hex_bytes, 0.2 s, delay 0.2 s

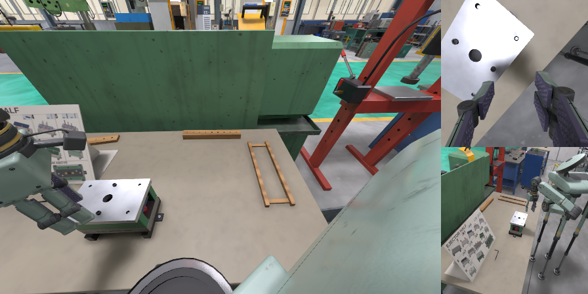R -277 270 127, 0 100 0, 65 0 -76, 50. Base. Camera 503, 0 67 74, 100 0 0

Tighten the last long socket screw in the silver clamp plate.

done
